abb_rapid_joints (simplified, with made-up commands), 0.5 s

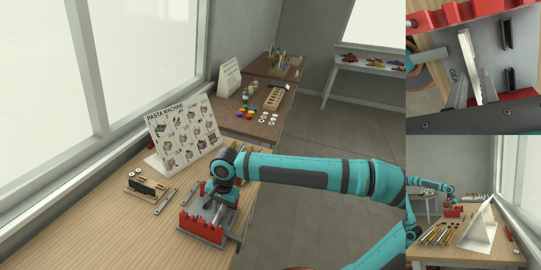R joints -2 -13 117 0 76 92, 515 15 60, 0 0 -100, 100 0 0, 20. Base. Camera 358 576 740, 34 -78 -53, -90 -43 6
MoveAbsJ [-1.8,-13.2,116.8,0.1,76.2,91.9], v10, fine, tool0;
g_MoveTo 19.9;
Set_base [0.0,0.0,0.0];

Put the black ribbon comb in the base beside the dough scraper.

MoveAbsJ [-2.0,-6.5,107.1,0.1,79.3,72.4], v150, fine, tool0;
g_MoveTo 24.9;
